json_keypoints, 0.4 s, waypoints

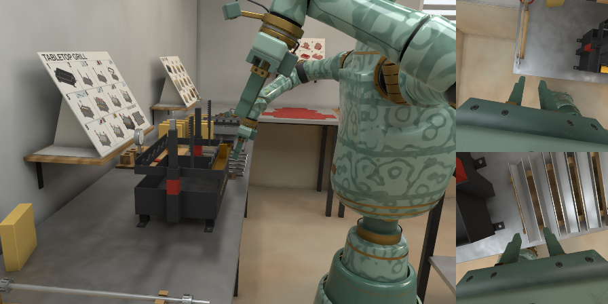R 458 -326 96, 30 -1 -95, -4 -100 0, 46. L 397 431 389, 39 2 -92, -10 -99 -7, 28. Base. Camera 365 1053 484, 9 -96 -27, -99 -10 3
{"right": {"points": [421.9, -324.5, 209.9, 459.6, -293.5, 95.5, 457.3, -359.1, 95.8]}, "left": {"points": [350.6, 428.4, 499.3, 394.5, 407.0, 387.0, 399.3, 455.1, 390.2]}, "base": [0.0, 0.0, 0.000]}

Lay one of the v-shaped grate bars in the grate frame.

{"right": {"points": [422.4, -327.9, 182.3, 460.7, -295.7, 68.4, 460.6, -361.3, 68.7]}, "left": {"points": [350.7, 428.8, 499.1, 394.7, 407.5, 386.8, 399.5, 455.6, 390.0]}}
